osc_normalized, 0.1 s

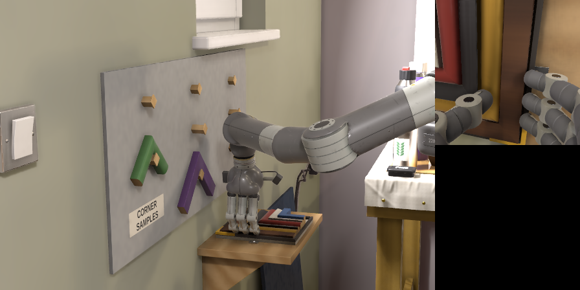R 313 -541 938, -15 -12 -98, 78 59 -19, 35, tips 0 -30 176, 30 28 178, 0 28 178, -30 28 178. Camera 1449 1015 1517, -54 -82 -18, -83 56 -2

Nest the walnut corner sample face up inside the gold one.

[-0.007, 0.008, 0.050, 0.000, 0.000, 0.000, 0.29, 0.000, -0.053, -0.001, 0.000, 0.053, 0.003, 0.000, 0.054, 0.000, 0.000, 0.053, 0.000]
